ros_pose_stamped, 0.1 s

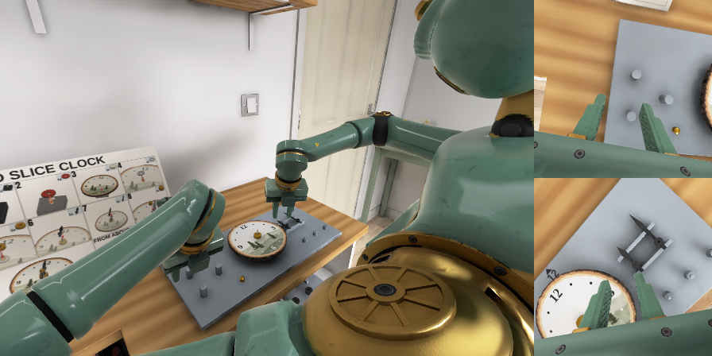R 523 -107 87, 25 -15 -96, -56 -83 -1, 31. L 485 206 92, 40 -3 -92, -9 -100 0, 45. Base. Camera 85 354 483, 68 -61 -41, -66 -75 3
right_pose: {position: {x: 0.5227, y: -0.1071, z: 0.0869}, orientation: {x: 0.945, y: -0.291, z: 0.142, w: 0.037}}
right_gripper: {position: 0.0315}
left_pose: {position: {x: 0.4852, y: 0.2060, z: 0.0920}, orientation: {x: 0.978, y: -0.042, z: 0.206, w: 0.008}}
left_gripper: {position: 0.0449}
base: {forward: 0.0000, left: 0.0000, turn_left: 0.000}

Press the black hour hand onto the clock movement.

right_pose: {position: {x: 0.5231, y: -0.1220, z: 0.0811}, orientation: {x: 0.969, y: -0.173, z: 0.174, w: 0.027}}
left_pose: {position: {x: 0.4852, y: 0.2058, z: 0.0921}, orientation: {x: 0.978, y: -0.042, z: 0.206, w: 0.008}}
